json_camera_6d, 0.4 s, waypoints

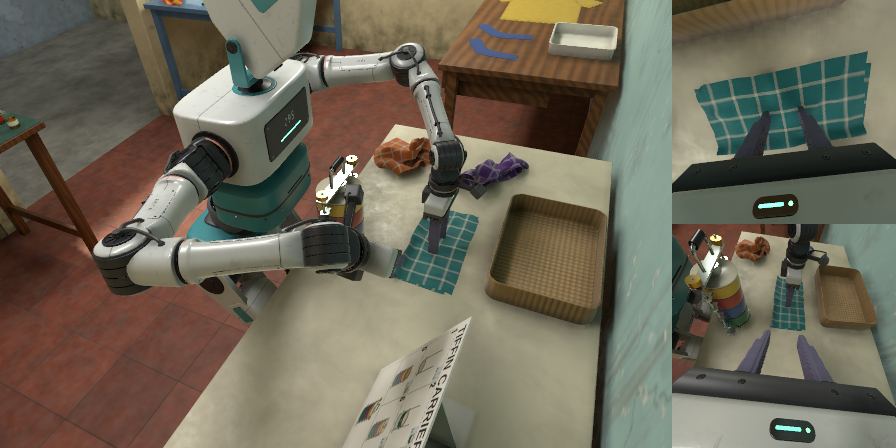R 89 58 870, 40 11 91, 87 28 -41, 50. L 259 44 1192, 6 74 67, -47 61 -64, 52. Base. Camera 855, -6 -75 -66
{"right": {"position": [0.089, 0.058, 0.870], "rotation": [0.303, -0.953, -0.021, 0.867, 0.285, -0.409], "gripper": 0.050}, "left": {"position": [0.259, 0.044, 1.192], "rotation": [0.883, 0.270, -0.385, -0.466, 0.611, -0.640], "gripper": 0.052}, "base": [0.000, 0.000, 0.000]}

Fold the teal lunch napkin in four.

{"right": {"position": [0.089, 0.058, 0.870], "rotation": [0.303, -0.953, -0.022, 0.867, 0.285, -0.409], "gripper": 0.050}, "left": {"position": [0.259, 0.047, 1.195], "rotation": [0.883, 0.268, -0.386, -0.466, 0.611, -0.640], "gripper": 0.048}, "base": [0.000, 0.000, 0.000]}
